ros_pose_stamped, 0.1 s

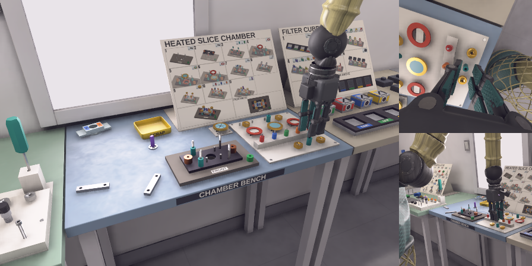R 381 -492 59, 0 0 -100, -78 63 0, 26. Base. Camera 298 285 440, 44 -76 -48, -87 -49 -2
pose: {position: {x: 0.3812, y: -0.4917, z: 0.0592}, orientation: {x: -0.431, y: 0.903, z: 0.000, w: 0.001}}
gripper: {position: 0.0258}
base: {forward: 0.0000, left: 0.0000, turn_left: 0.000}

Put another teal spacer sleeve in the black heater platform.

pose: {position: {x: 0.3813, y: -0.4922, z: 0.0543}, orientation: {x: -0.431, y: 0.903, z: 0.000, w: 0.001}}
